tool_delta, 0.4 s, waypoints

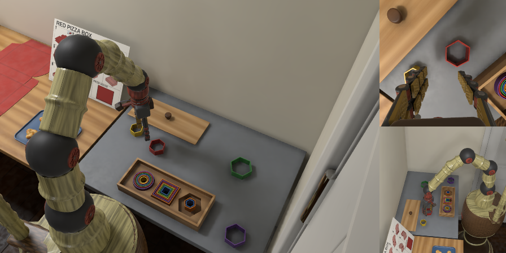R -178 1158 914, 1 100 -2, 33 -2 -94, 62. Base. Camera 1253, 0 78 63, 100 0 0

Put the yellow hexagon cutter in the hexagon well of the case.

R484428514502500503500 B500500500
